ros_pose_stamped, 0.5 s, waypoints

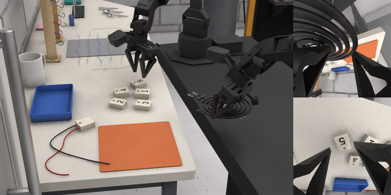R 332 -233 52, 12 4 -99, -35 94 0, 50. L 204 111 84, 43 -25 -87, 71 69 15, 42. Camera 586 959 639, -20 -85 -49, -97 23 0
right_pose: {position: {x: 0.3318, y: -0.2334, z: 0.0518}, orientation: {x: -0.177, y: 0.982, z: 0.011, w: 0.062}}
right_gripper: {position: 0.0505}
left_pose: {position: {x: 0.2037, y: 0.1110, z: 0.0844}, orientation: {x: 0.394, y: 0.883, z: -0.026, w: 0.255}}
left_gripper: {position: 0.0418}

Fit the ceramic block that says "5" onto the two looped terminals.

right_pose: {position: {x: 0.3273, y: -0.2372, z: 0.0518}, orientation: {x: -0.177, y: 0.982, z: 0.011, w: 0.062}}
left_pose: {position: {x: 0.2037, y: 0.1110, z: 0.0844}, orientation: {x: 0.395, y: 0.882, z: -0.027, w: 0.255}}
left_gripper: {position: 0.0316}
